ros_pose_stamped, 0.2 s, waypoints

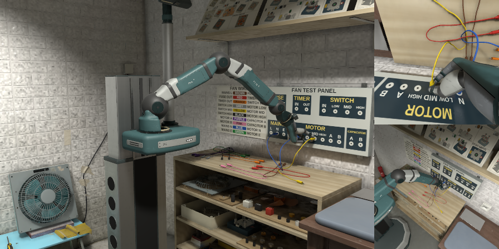R 411 669 163, 57 79 -22, -28 -6 -96, 0, tips 16 36 124, 17 56 126, 7 45 63. Base. Camera 1189 -856 457, -73 67 -14, 68 74 -1
pose: {position: {x: 0.4113, y: 0.6693, z: 0.1628}, orientation: {x: -0.715, y: 0.312, z: -0.134, w: 0.611}}
gripper: {position: 0.0000}
thumb: {thumb_x: 0.0157, thumb_y: 0.0359, thumb_z: 0.1244}
index: {index_x: 0.0168, index_y: 0.0565, index_z: 0.1262}
middle: {middle_x: 0.0065, middle_y: 0.0449, middle_z: 0.0628}
base: {forward: 0.0000, left: 0.0000, turn_left: 0.000}

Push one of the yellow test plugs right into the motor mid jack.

pose: {position: {x: 0.4112, y: 0.6696, z: 0.1626}, orientation: {x: -0.713, y: 0.315, z: -0.136, w: 0.612}}
thumb: {thumb_x: 0.0169, thumb_y: 0.0509, thumb_z: 0.1194}
index: {index_x: 0.0184, index_y: 0.0408, index_z: 0.1199}
middle: {middle_x: 0.0065, middle_y: 0.0450, middle_z: 0.0627}
base: {forward: -0.0001, left: 0.0000, turn_left: -0.001}
